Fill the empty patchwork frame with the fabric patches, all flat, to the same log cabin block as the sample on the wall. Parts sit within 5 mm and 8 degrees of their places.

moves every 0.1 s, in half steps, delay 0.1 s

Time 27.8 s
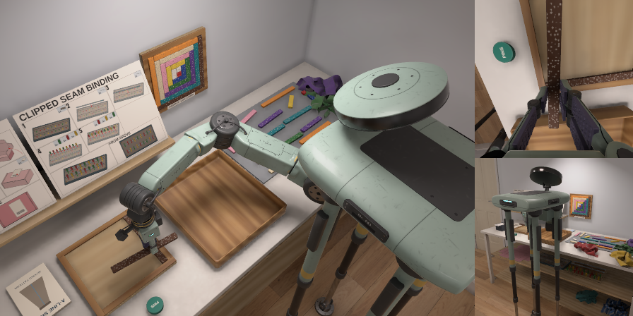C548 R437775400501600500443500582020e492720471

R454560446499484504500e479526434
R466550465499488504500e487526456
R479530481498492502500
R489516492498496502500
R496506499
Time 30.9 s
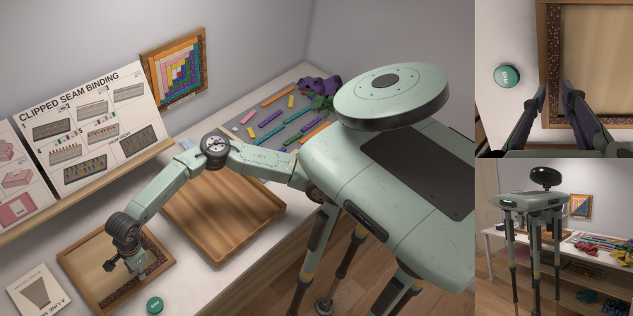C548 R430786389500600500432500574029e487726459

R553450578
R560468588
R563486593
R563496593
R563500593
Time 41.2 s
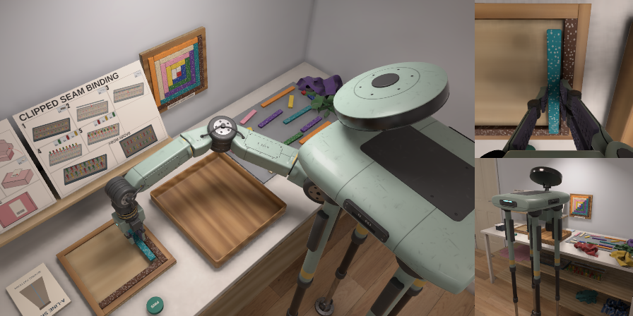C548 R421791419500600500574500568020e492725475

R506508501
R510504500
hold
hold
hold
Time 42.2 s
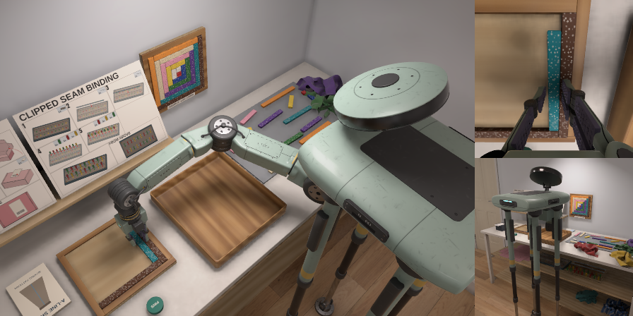C548 R423792419500600500574500568029e492726477

R500484500
R504468503
R515458517500494500500
R530454533500488500500
R547448550500484500500
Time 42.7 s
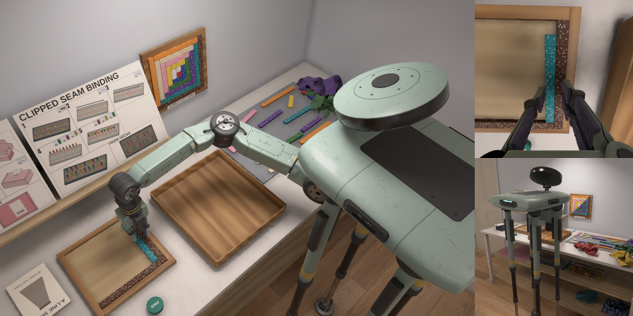C548 R425785422500600500572500570029e494723478

R562448566500482500500
R570464576500480498500
R573482580500478498500
R575496581498478498500
R575500581498480498500
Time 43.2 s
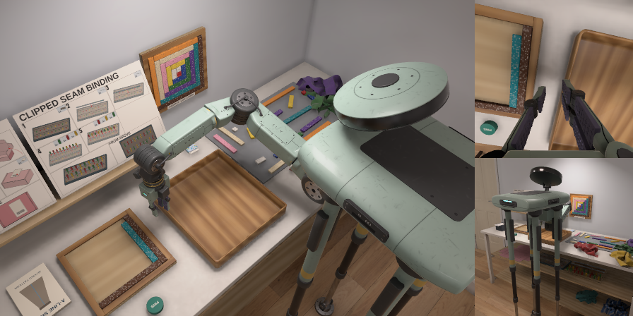C548 R442776440499600500558501582029e509715498

R579500584500480498500e581504572
R577500583500478498500e584510566
R575502583500478498500e589510561
R577502583500478498500e593508554
R579500584500480498500e596512548
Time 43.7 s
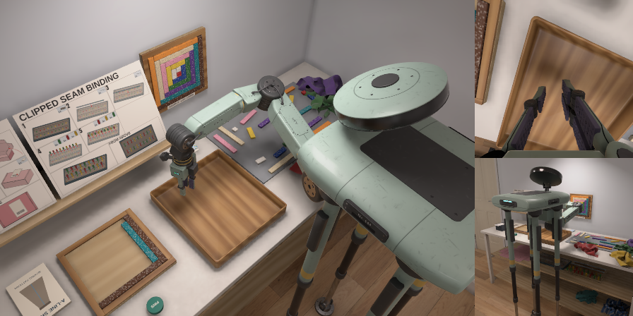C548 R463776463499600500541501591029e532716517

R577500583500480498500
R576502585500478498500
R577502583500478498500
R575500581500480498500
R579500584500478498500
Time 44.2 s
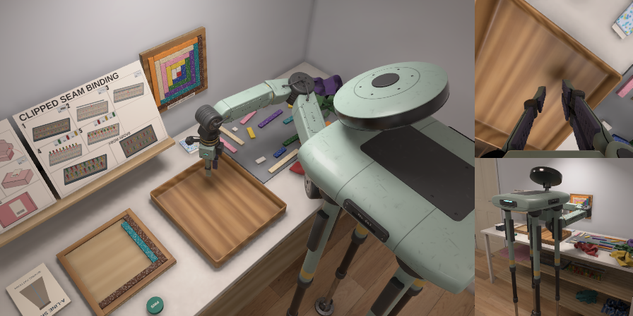C548 R483776485499600500522500598029e560720528

R575500583500478498500
R575502583500480498500
R577500583500480498500e595532495
R575500581500480498500e592532490
R575502581500480498500e590516482
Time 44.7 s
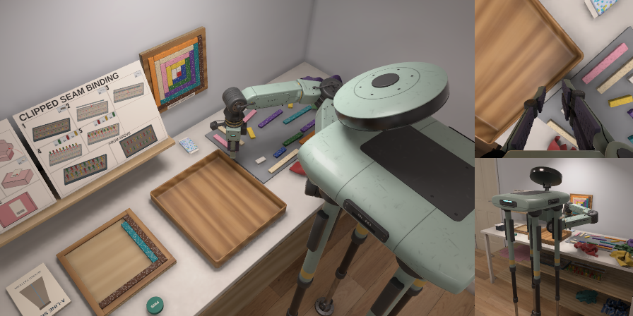C548 R504776507499600500503500600029e589727530

R575500581500480498500e590488471
R575500581500480498500e584488468
R577500583502478498500
R575500581502478500500
R575500583500480500500e562500468
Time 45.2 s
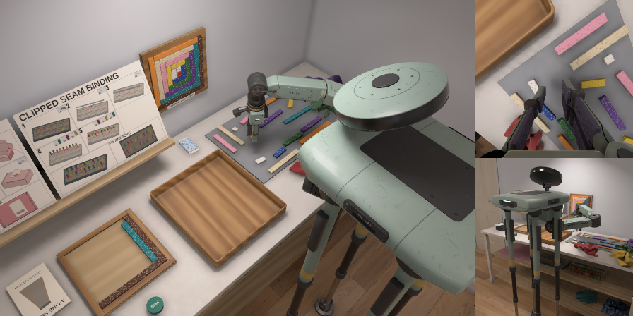C548 R525776530500600500483500599029e612728523

R573500580500480498500e550480467
R575500583502478498500e545492470
R575500581502478500500e535506477
R577500583500480500500e528510481
R577500583500480498500e521510486
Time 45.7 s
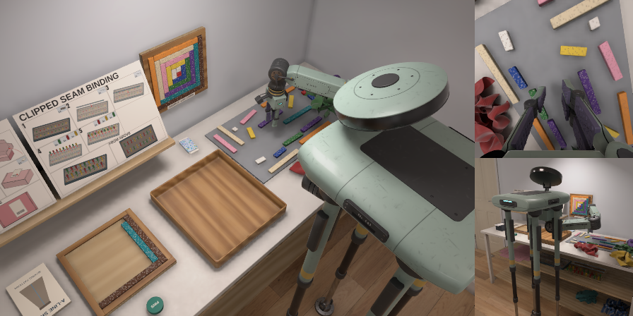C548 R545776552499600500464500593029e626729515

R575500581502478498500
R575504583502478498500
R575510583502480500500
R570528578502480500500
R565546571502478498500
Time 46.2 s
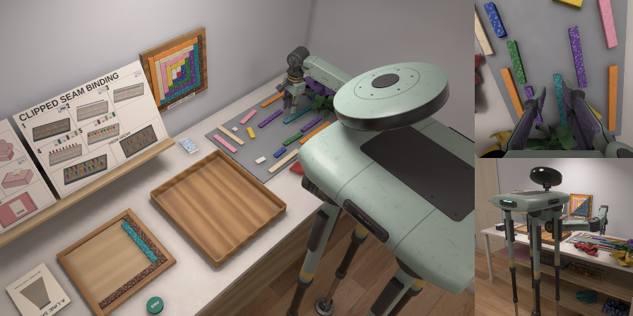C548 R566778574499600500447500585029e630732513

R548550555500480498500
R533546539500486498500
R516528522502490498500
R506514509
R501506504
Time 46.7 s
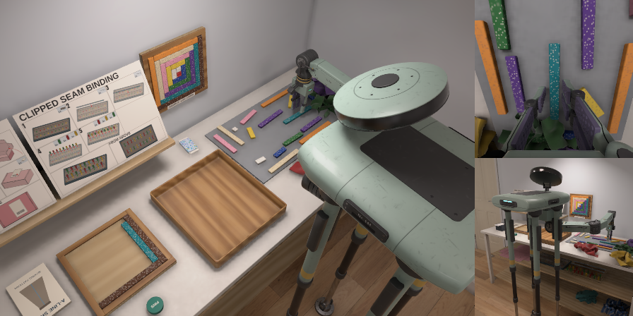C548 R576788585500600499436501577029e629737514

R500502502
R500500500
hold
hold
hold
R500518500
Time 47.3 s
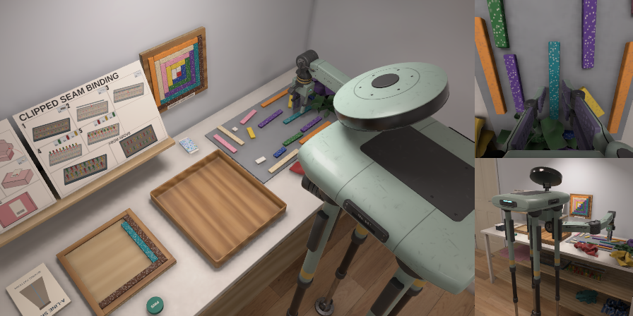C548 R576789586501600500436500577029e630738514

R502536502
R502536502500500502500
R500524500
R500512498
R500504500
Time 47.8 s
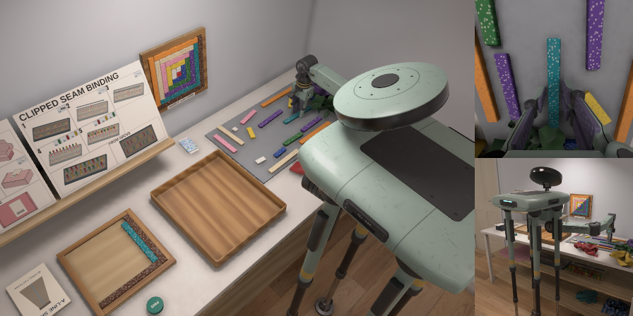C548 R576795586500600500436500577029e630741513

hold
R500500500500500500482
R500500500
hold
hold
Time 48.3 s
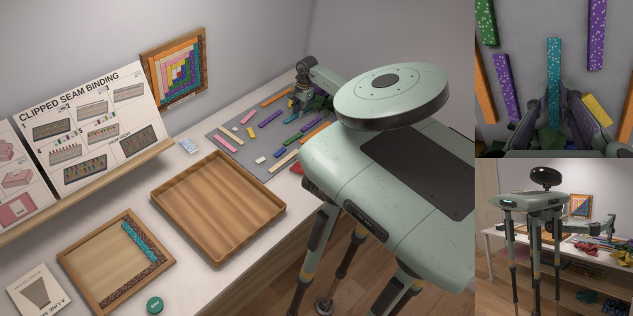C548 R576796586500600500436500577021e630741513

hold
hold
hold
hold
R500478500
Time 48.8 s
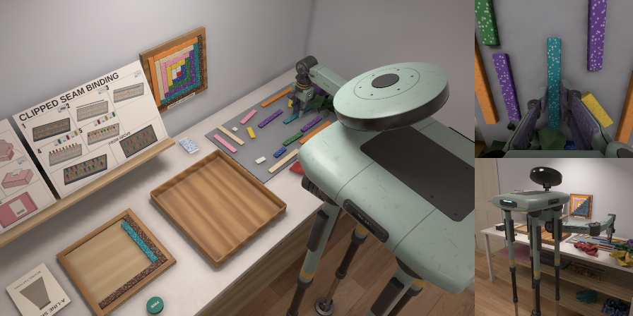C548 R576796586500600500436500577020e630741513

R498456498
R489444485
R475444470
R463438453
R451436439500498500500
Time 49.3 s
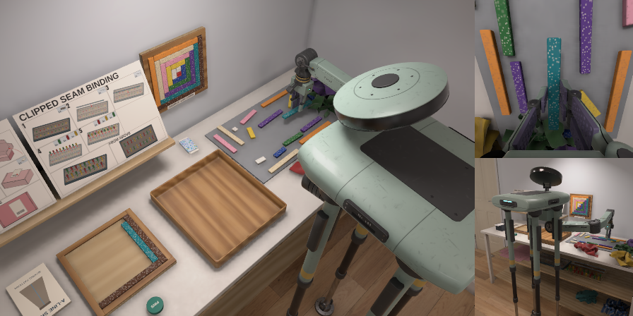C548 R573783582500600500436500577020e630736513

R442448427e502452490
R437470420498500500500e500452490
R434488415
R432498414
R430500414
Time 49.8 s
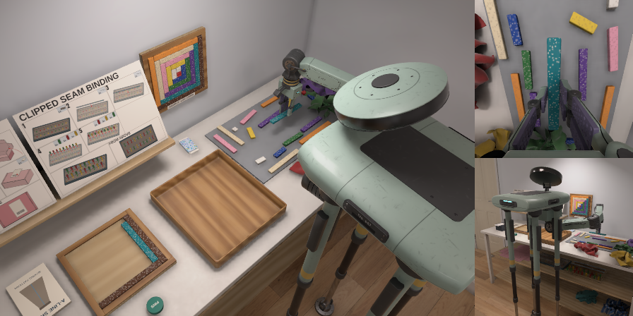C548 R556774561500600501435500576020e631725510

R430502414
R430502414
R428500412498498502500
R430500412
R432500414
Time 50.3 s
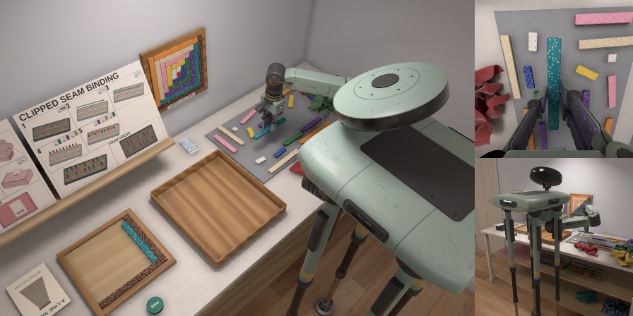C548 R538774537500600501435500576020e626722514

R432500414
R430500414
R430500414e434496533
R430500412e423500535
R431500416500498500500
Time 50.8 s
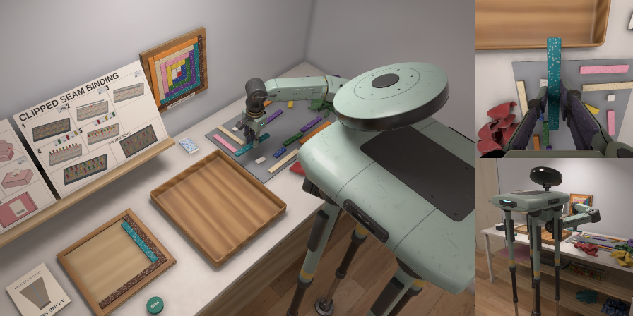C548 R519774514500600500435500576020e611718521

R432500414
R432500414
R430500414
R430500414e396492511
R430500412e391498506
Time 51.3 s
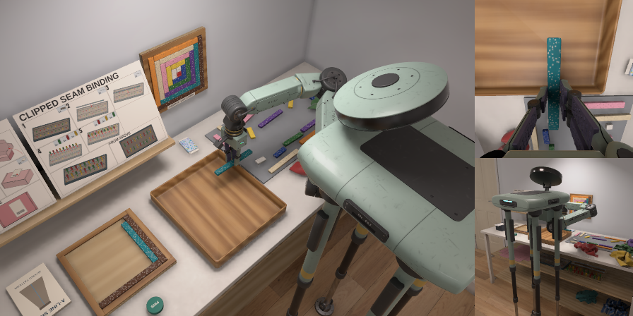C548 R501774491501600501434500575020e586713527

R430500414e385512503
R430500414e380522498
R430500414e384510486
R430500412
R432500413500498502500
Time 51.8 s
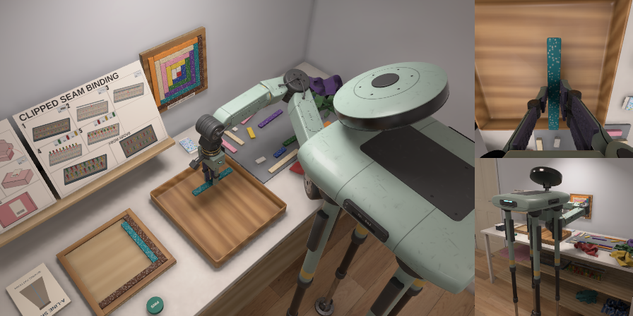C548 R482774467501600500434500575020e554714526

R432500413
R430498414
R431500416
R432500414
R431500416
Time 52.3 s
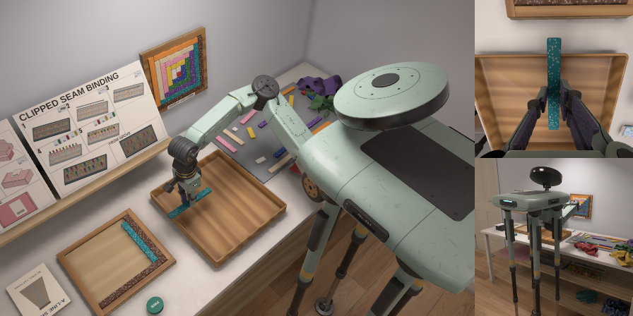C548 R464774444501600500433500575020e526712512

R430498414
R430498414500498502500
R431500416
R430500414
R429500416
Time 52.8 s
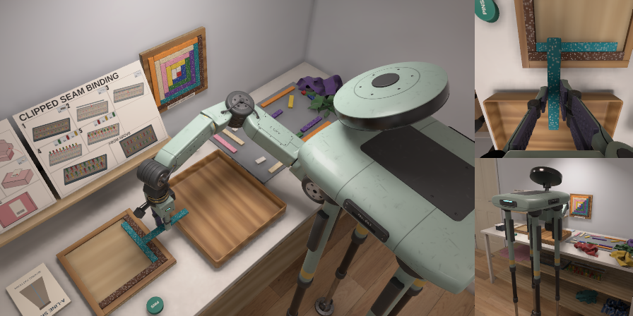C548 R445774420501600501433500574020e505713491

R431502416
R431506416
R431516416
R438536424
R444554435
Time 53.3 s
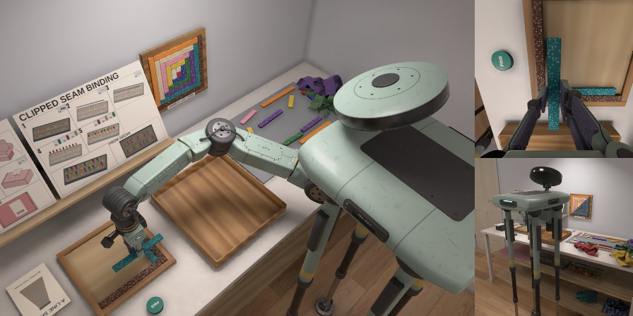C548 R427777397501600500433500574020e490718464

R455558450500498502500
R468550465
R481532482
R489516494
hold
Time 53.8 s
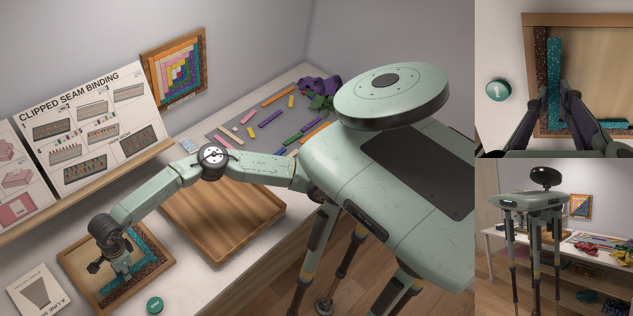C548 R418788386501600500432500573020e485727447

hold
hold
R498508500
R498516500
R500518500
R502514500
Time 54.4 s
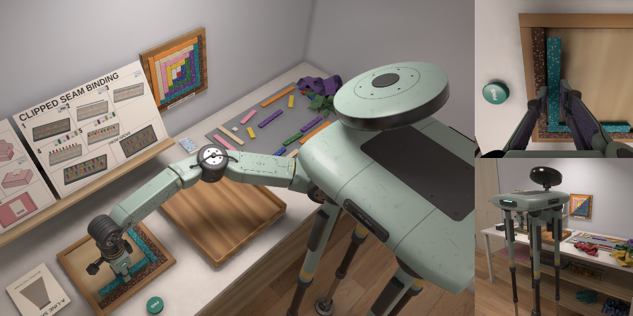C548 R418790386500600500432500574020e485728446

R506508501
R510504500
hold
hold
hold
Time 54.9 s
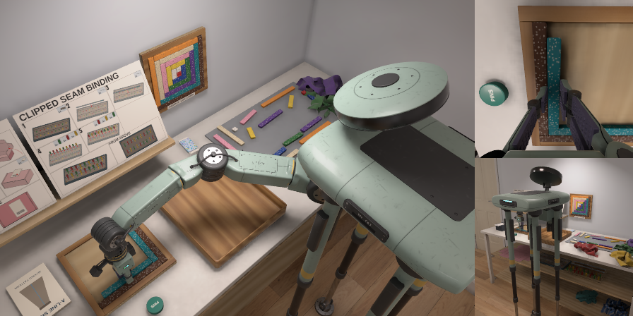C548 R419793386500600500432500573020e485729448

hold
R500500500500500502510
R500500500500500502508
hold
hold
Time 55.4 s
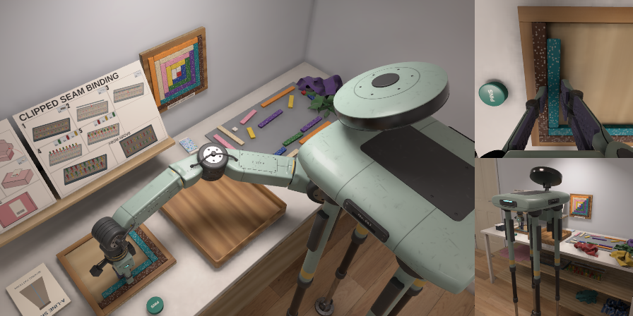C548 R419793386499600500432500574028e485729448

R500492500
R500478500
R506462509
R519454526
R531450547
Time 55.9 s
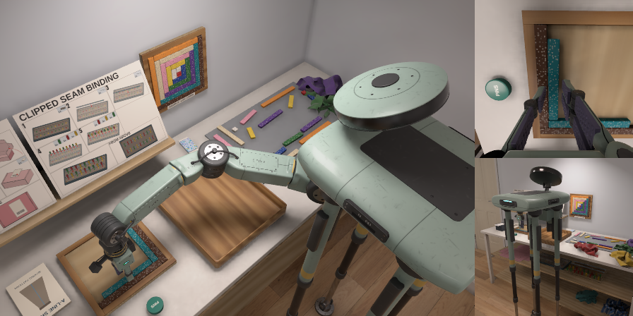C548 R420787388499600500432499573029e486726449

R542448564
R549456578
R556472585
R559488590
R559496592500498498500
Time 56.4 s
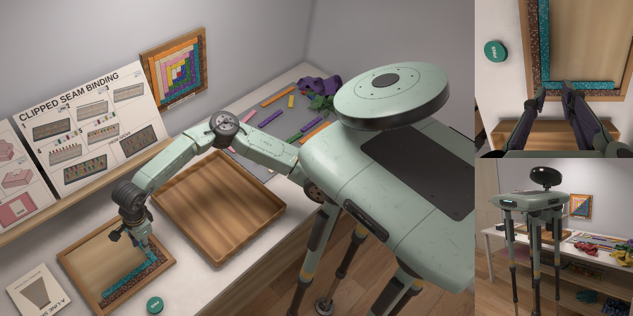C548 R433776407498600500432499573029e493717472

R561500592
R561500592
R559500592
R559500592
R561500592
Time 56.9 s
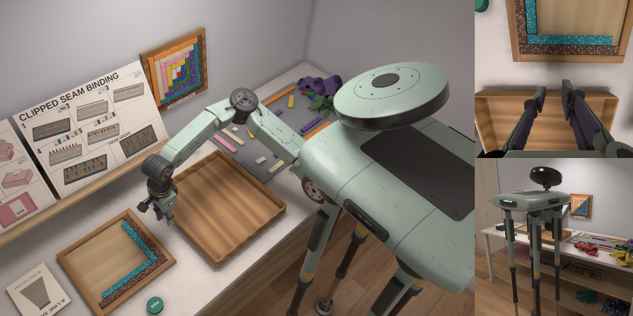C548 R449776431498600500431499573029e508713496

R559500592501498496500
R559502590
R561502592
R561500592
R557500589
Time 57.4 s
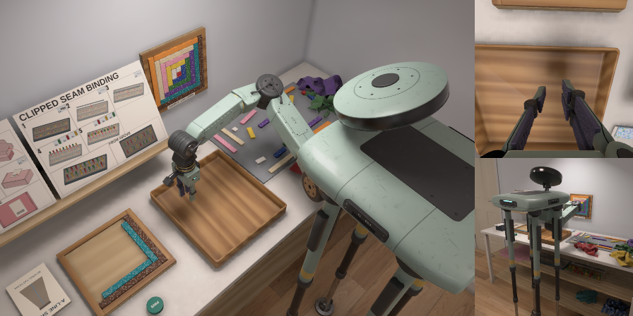C548 R465776456499600500431499572029e530713515

R559502592
R559500590500498500500
R561500592
R559500590
R557500589500500498500
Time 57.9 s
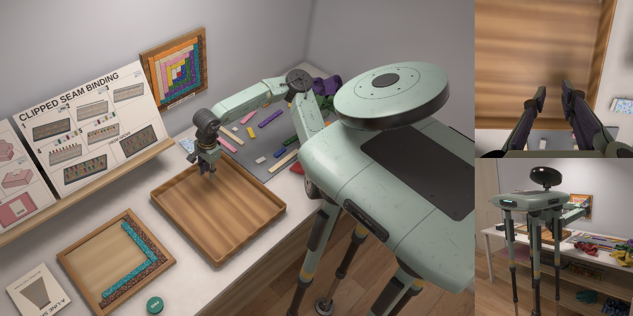C548 R481776481499600500430499572029e557715527

R559500590
R559500590500498498500e588524508
R559500592
R559500592
R561500592
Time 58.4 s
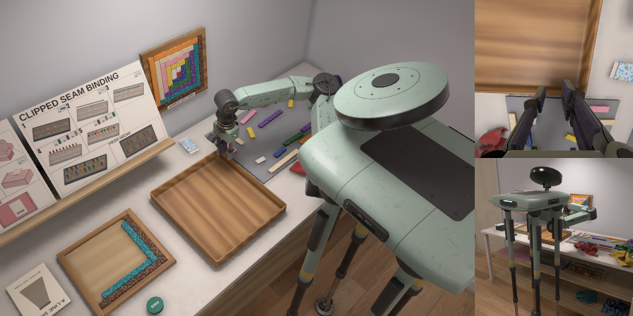C548 R497776505500600500429500571029e582721530

R559500590
R559502592
R559500592
R559500590
R560500588500498500500
